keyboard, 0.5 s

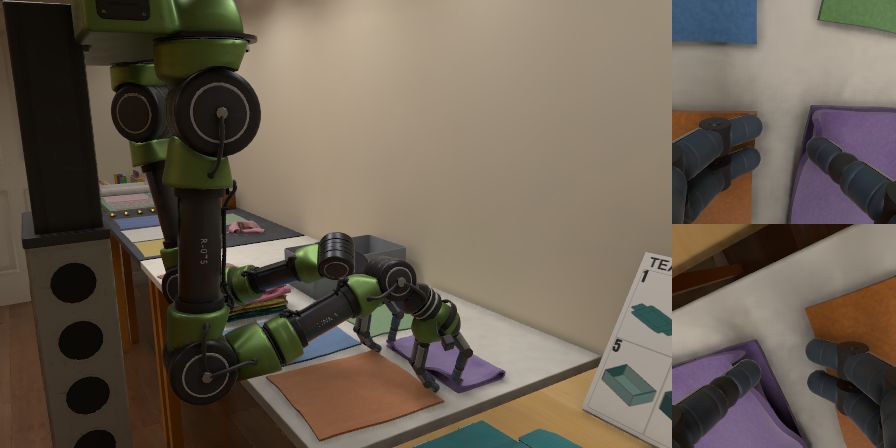R 189 506 966, 16 98 9, -97 17 -20, 29, tips 0 -24 146, 12 22 147, -12 22 147. L 90 507 1147, 16 98 9, 85 -18 50, 28, tips 0 23 146, 12 -22 146, -12 -22 147. Base. Camera 538, -1 21 98, 100 3 0

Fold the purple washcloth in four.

R> a1 r43 i1 e3 z6 thumb 0 -1 0 index 0 2 0 middle 0 2 0 L> a2 r44 z8 thumb 0 2 0 index 0 -2 0 middle 0 -2 0
